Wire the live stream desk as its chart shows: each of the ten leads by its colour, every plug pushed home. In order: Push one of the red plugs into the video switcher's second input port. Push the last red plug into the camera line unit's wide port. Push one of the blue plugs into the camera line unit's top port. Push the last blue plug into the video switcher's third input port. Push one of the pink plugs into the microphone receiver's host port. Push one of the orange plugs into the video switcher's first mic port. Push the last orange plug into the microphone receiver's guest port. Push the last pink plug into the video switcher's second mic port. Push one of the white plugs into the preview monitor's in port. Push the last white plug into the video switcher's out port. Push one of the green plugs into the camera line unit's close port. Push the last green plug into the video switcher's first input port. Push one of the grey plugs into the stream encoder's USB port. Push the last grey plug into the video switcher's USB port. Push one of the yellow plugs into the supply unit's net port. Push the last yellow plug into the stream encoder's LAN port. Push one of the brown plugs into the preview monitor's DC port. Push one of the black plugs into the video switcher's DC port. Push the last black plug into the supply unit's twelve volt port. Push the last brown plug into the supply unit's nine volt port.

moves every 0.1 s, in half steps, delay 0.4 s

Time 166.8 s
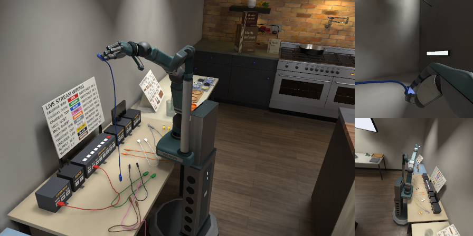C529 R435596542418528450516428433007t514530624i516559626m506545563e513652647

R474524537512508490500
R459538563521514482500
R448550581526518477500
R446558593524520477500
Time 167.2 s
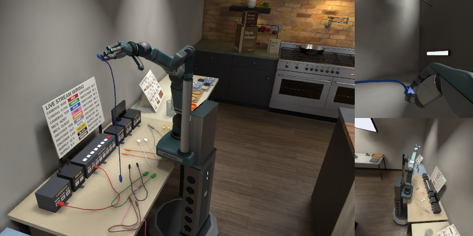C529 R435596542418528450516428433007t515530624i516559626m506545563e513652647

R447562599522522478500
R452560603518522478500
R454562602514524479500
R460566601513522481500t504529489
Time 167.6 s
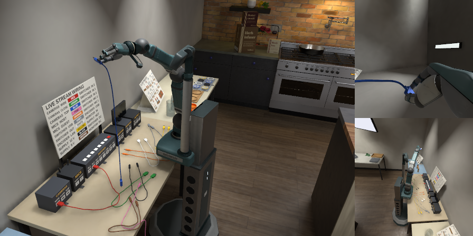C529 R427604554418543463501437423007t515530624i516559626m506545563e513651651

R473570595513520481500
R495580562512512479500
R516590521514502477500
R535596481514492479500
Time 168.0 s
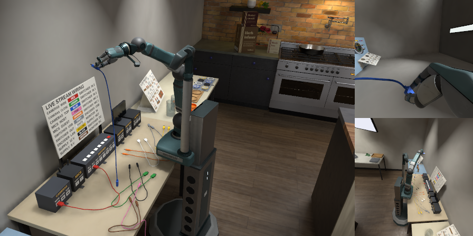C529 R418618575422560483479449417007t515530624i516560626m506545563e518650657

R548594452513486481500
R554592439511482482500
R555594433513482481500
R554594431513482483500
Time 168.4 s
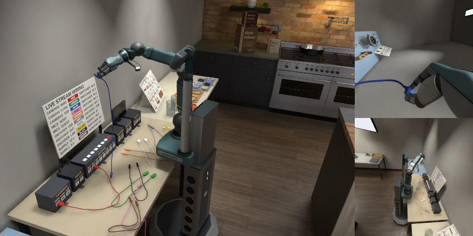C529 R417636588430571495466460415007t515530624i516559626m506545563e524650663

R554594429513482483500
R555594427513482483500
R553594423514482485500
R548596422514484485500t503529489i505473488
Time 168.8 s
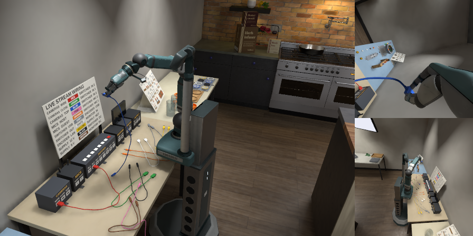C529 R428657577441580495472473408007t515530624i516559626m506545563e526650664

R544596421512484488500
R538596418508486490500
R525594418505488493500
R501596420503494495500
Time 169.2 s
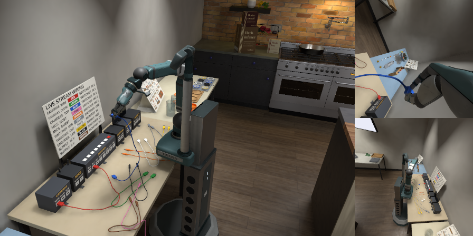C529 R439678562451587496482485403007t515530624i516559626m506545563e522650661

R479596429
R453598446500504498500
R435596465498510498500
R422594484496514499500
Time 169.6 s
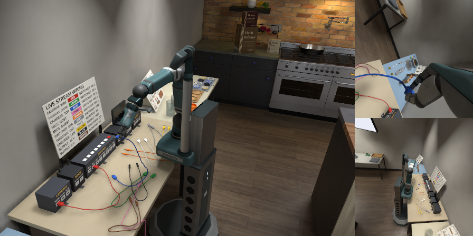C529 R446699545458591498491494401007t514530624i516560626m506545563e515651650

R416594497496514501500
R412596506498514500500
R411596513498514500500
R412594517498516500500
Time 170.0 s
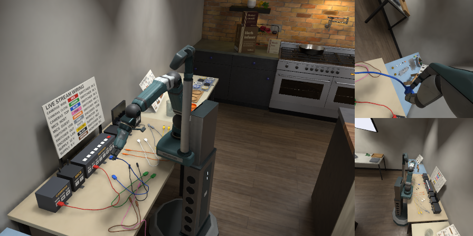C529 R437720534460592500488495401007t514530624i515560626m506545563e505656636

R410594519498516500500
R411594523498516500500t502528489
R411594525498516500500
R413594526498514500500
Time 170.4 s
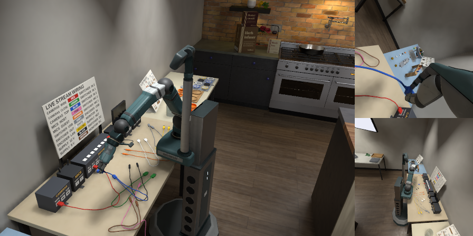C529 R419741534461592503478494403007t514530624i515560626m506545563e494663626

R413594526496514503500
R421588525496512503500
R431580523498510500500
R444570519498508500500
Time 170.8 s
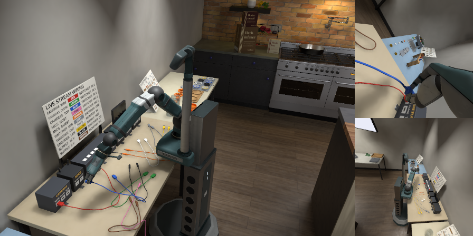C529 R401762538463593507467494406007t513531624i515560626m506545563e482673619

R456560516498506502500
R470546512498504502500
R479530508t506528489
R489514506
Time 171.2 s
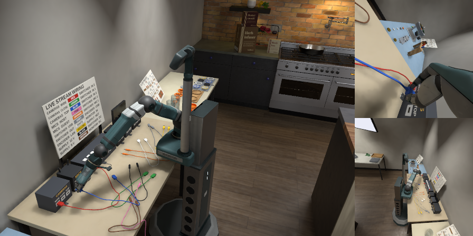C529 R385781543464593510459493409006t512531624i515560626m506545563e470686615

hold
hold
hold
hold
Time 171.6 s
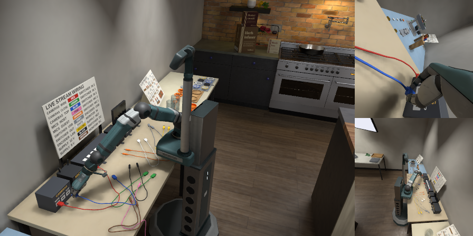C529 R378792545463592510456493411006t511531624i515560626m506545563e464695614

hold
hold
R488500502502502498500
R474500505504502497500
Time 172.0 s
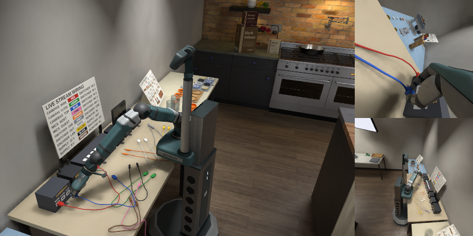C529 R378792546463592510456492411006t512531624i515560626m506545563e464695614

R475500507
R483500507502500500500
R489498508507498497500
R491496508513494493500
R491498508513496493500
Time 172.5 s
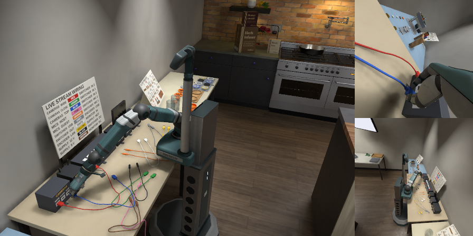C529 R375792546464593512455494411006t512531624i515560626m506545563e463697614

R491500508507498495500
R491500508496502503500
R490500510485508509500
R490500510482510512500
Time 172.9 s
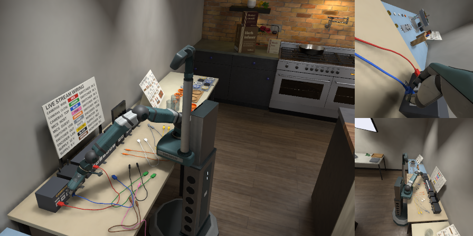C529 R373792547466593516457500410006t513531624i515560626m506545563e461699613

R490504510482510512500
R488504510493504505500
R486502511506500497500
R482504512507498497500
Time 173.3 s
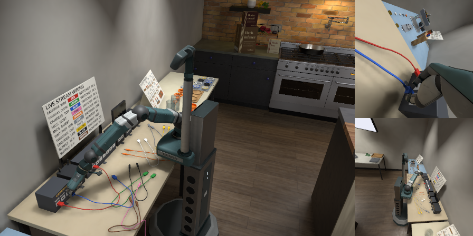C529 R373791547466593515456498410007t514531624i516560626m506545563e461699614

R480504512504500499500
R484504511
R491500506t503524491i504477489
Ri503483491
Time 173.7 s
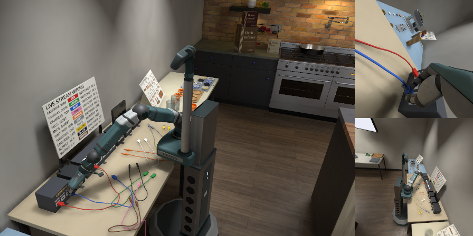C529 R373791548463592512453492412007t514530624i516560626m506545563e462697614

R500500500t501497503i499504503m500499512
Rt501498503
Rt501500502i499502502
Rt501504501i500498501
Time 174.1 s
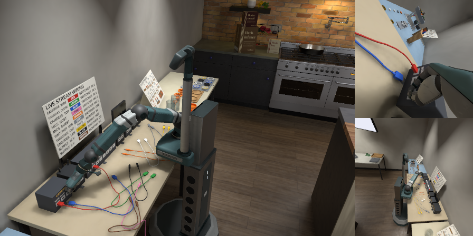C529 R369792550464592513453494412000t514541621i517549622m506545563e460699615

Rt501504499i501496499
Rt501515495i502485494m500500497
Rt502522491i504477490
R511496496500498500500t502516493i503487494
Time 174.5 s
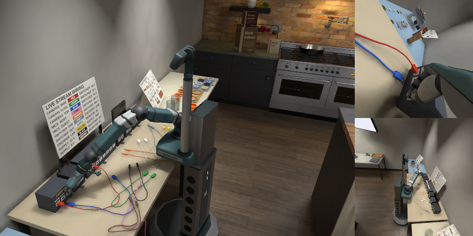C529 R369792550463592513453494412000t515539624i517553625m506543574e460699615

R525490493500496500500t501498498i499508501m500500501
R550470487500494500500t501484500i498521502m500500502
R575450478500490500500t500479501i496521501m500500503
R575454476500490500500i497519500
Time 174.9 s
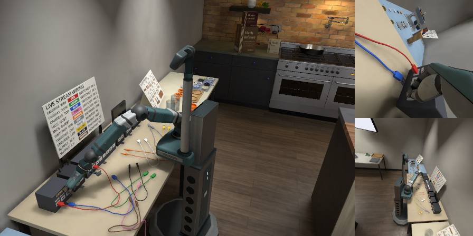C529 R369792549463592513453494412000t514539625i517548625m506544572e460699615

R563470480500492498500i498509499
R536486487
R515494493500498500500
hold
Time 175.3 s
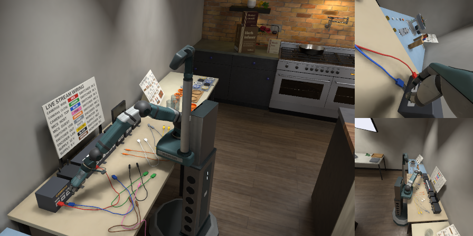C529 R379786546462592511458494410009t515529624i517564626m506544574e466690615

Rt500501500i500499500
hold
hold
hold
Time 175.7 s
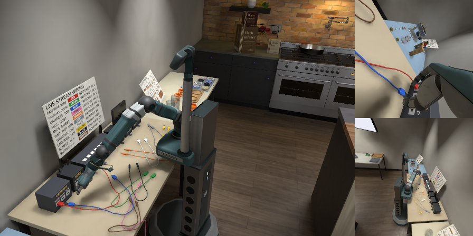C529 R388782543462592510461494408023t515521625i516573626m506544575e471685615

hold
R500504492506486511500
R501510482511472526500
R501524475516462540500
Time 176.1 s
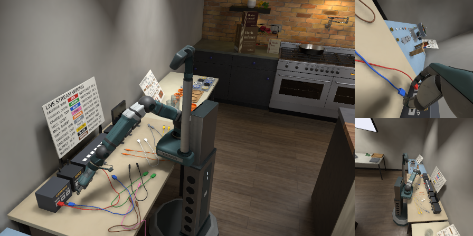C529 R388782543462592510461494408022t515521625i516572625m506544575e471685615

R501534473519458545500
R500534480513470536500
R502530489506484519500
R501516496503494507500
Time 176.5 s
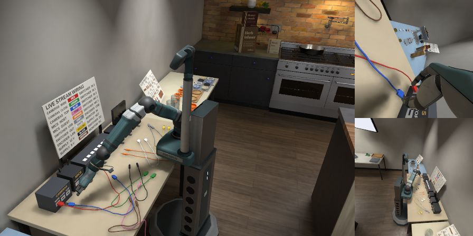C529 R388783541453588509471495404021t515521625i516572626m506544575e471686614

R502506500
hold
hold
R478514502500502500500
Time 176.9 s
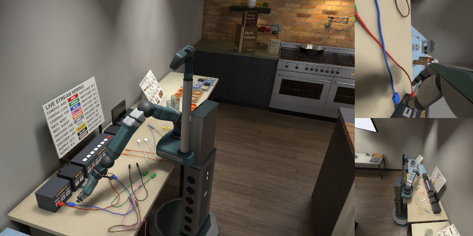C529 R387789537431572504494500400021t515521625i516572626m506544575e470691610

R456532504500504502500
R446548504500506502500
R452550505
R470540504500504502500
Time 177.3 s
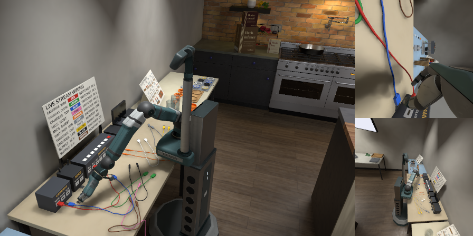C529 R387790537431572504495500400021t515521625i516572626m506544575e470691610

R486524503
R496510503
hold
R500500500500500500500
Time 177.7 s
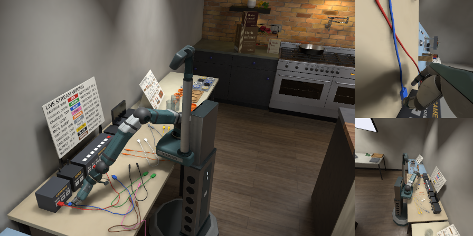C529 R377799538430571507491501400021t515521625i516572626m506544575e464702609

hold
Rt500505500i500495500
hold
Rt500505500i500495500
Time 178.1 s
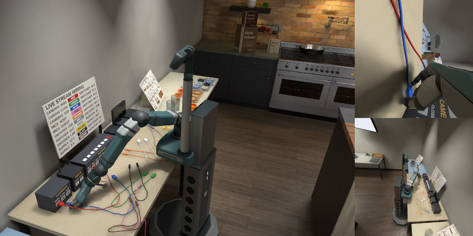C529 R375802538430571507491501400021t515521625i516572626m506544575e463705608

Rt500505500i500495500
Rt500505500i500495500
Rt500505500i500495500
Rt500504500i500494500
Rt500501499i500498499
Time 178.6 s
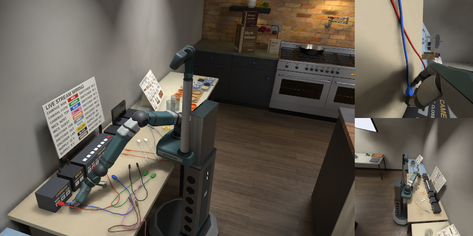C529 R375802538430571507491501400014t515526625i516567626m506544575e462705608

Rt501510496i502489496m500500498
Rt502521493i503480492m500500497
Rt502527489i504475489
Rt502526490m500500497
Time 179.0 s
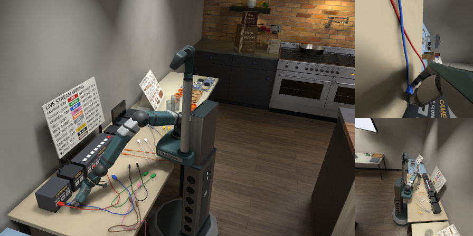C529 R375802538430571507491501400008t515530625i515563626m506544575e462705608

Rm500500497
Rt504524491i500475489m500500497
Rt507523491m500500497
hold
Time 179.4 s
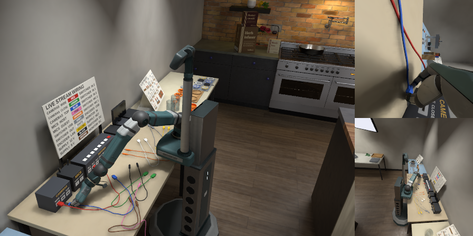C529 R375802538430571507491501400006t515532624i518561625m507544572e462705608

R500500500t509524491m500500497
R500486500
R500466500t509525490m500500497
R500438502
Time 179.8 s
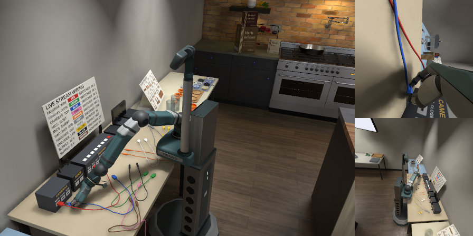C529 R375802538430571507491500400005t512533623i519561625m507544568e463705608

R500414502m500501497
R500390502
R500374502
R500390502
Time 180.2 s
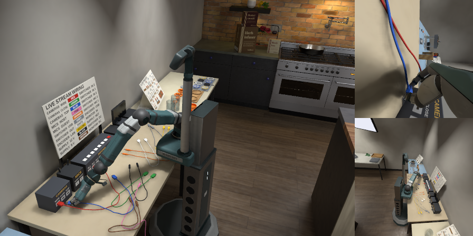C529 R375797538430571507491501400006t516532624i519561625m507544565e463702609

R498420500
R498458500
R498486500
hold
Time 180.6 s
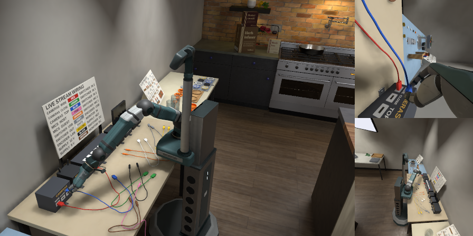C529 R375773538430571507491500400006t518532624i519561625m507545563e468689613

hold
hold
hold
hold
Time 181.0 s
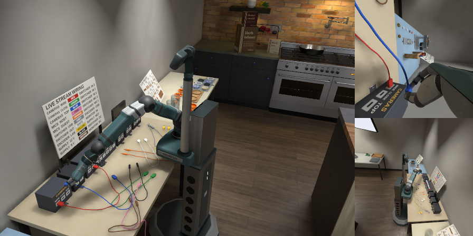C529 R375765538430571507491501400006t518532624i519561625m507545563e471685615

R502500500 B497500496
B487500485
B473501470
R502498500 B459502456
R502498502 B449502447
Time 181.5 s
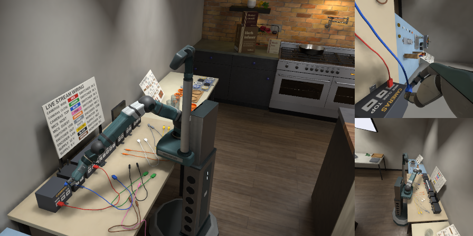C529 R375765538430571507491501400006t518532624i519561625m507545563e471685615

B442503441
R500498500 B440503436
B442503437
B447503443
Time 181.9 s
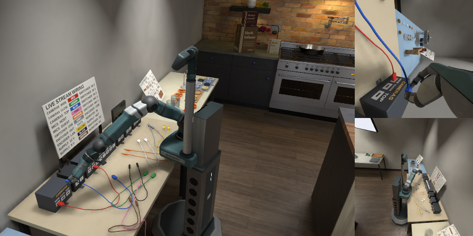C529 R375765546431571513482501402006t518532624i519561625m507545563e477685615

B455502452
B467501467
R500502500 B481501481
hold
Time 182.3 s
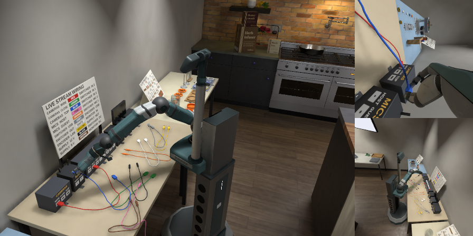C529 R379765564434571525465501406006t518532624i519561625m507545563e491685613

R498500500
hold
hold
hold
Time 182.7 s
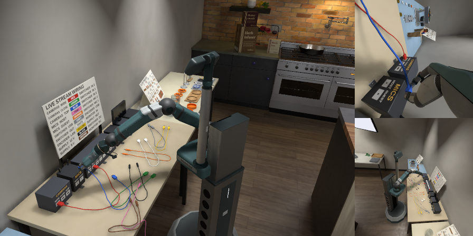C529 R383765573437571532455501411006t518532624i519561625m507545563e500685610

hold
hold
R501512482500498502500
R498526458499494504500
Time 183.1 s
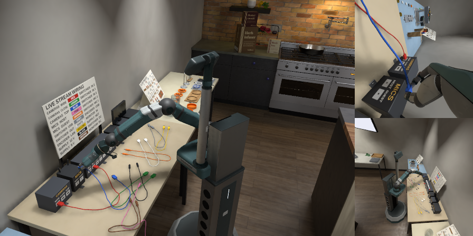C529 R383765573438571532455501411006t518532624i519561625m507545563e500685609

R497544429497490507500
R497556409498488509500
R495564407498488509500
R494566416498488509500
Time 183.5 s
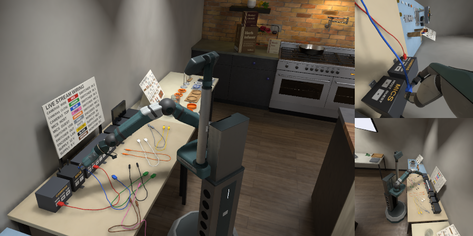C529 R382766571437571532455500410006t518532624i519561625m507545563e500685609

R490564445
R487562474
R488548490498500502500
R491532498
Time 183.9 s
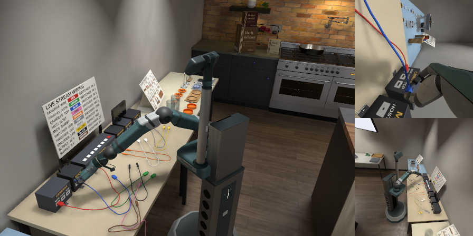C529 R381777554431568525463497407006t518532624i519561625m507545563e495697601

R496516499
hold
hold
hold
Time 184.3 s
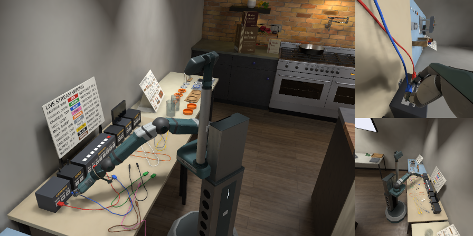C529 R378790547429567523466495406006t519532624i519561625m507545563e492709597

hold
hold
R502498500
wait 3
R487500505506498499500
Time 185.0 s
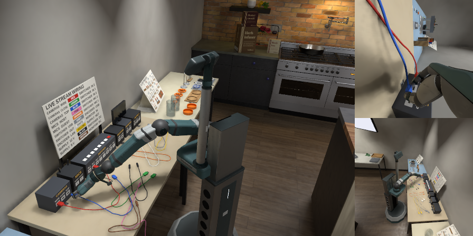C529 R377792547429566523466495406006t519532624i519561625m507545563e491712597

R475500507512496500500
R477502506
R485500505504500499500
R489498506509498496500
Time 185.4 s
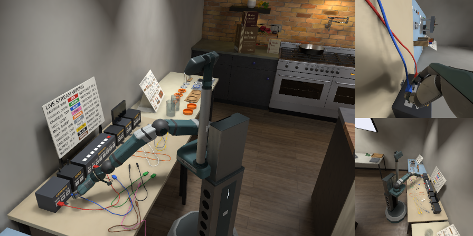C529 R377792547429566523466495406006t519532624i519561625m507545563e491711597

R489498506513494495500
R491500506513494495500
R491498506507496497500t501525491
R491500508496504501500
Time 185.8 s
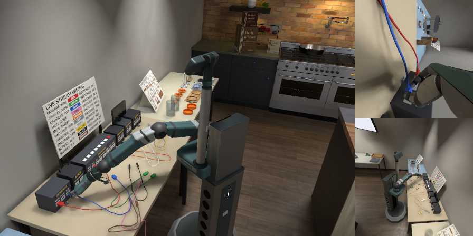C529 R373792548429565526468502405006t519532624i519561625m507545563e489716597

R493502507485508507500
R493500505479510510500
R491500508481510510500
R491500508494504503500
